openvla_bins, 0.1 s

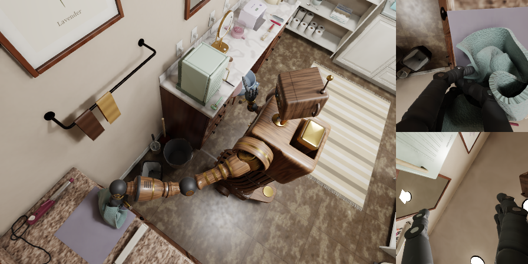R 343 -322 1350, -32 -55 -77, 32 70 -63, 126, tips 0 -75 145, 23 74 147, 0 74 147, -23 74 147. L -438 393 1097, -29 58 76, -63 48 -61, 0, tips 0 -1 141, 23 13 140, 0 -13 149, -23 3 144. Camera 2105, 10 -42 -90

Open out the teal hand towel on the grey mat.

128 128 128 128 128 128 255 128 128 128 128 128 128 128 128 128 128 128 128 128 129 128 131 131 128 0 128 128 128 128 128 128 128 128 128 128 128 128
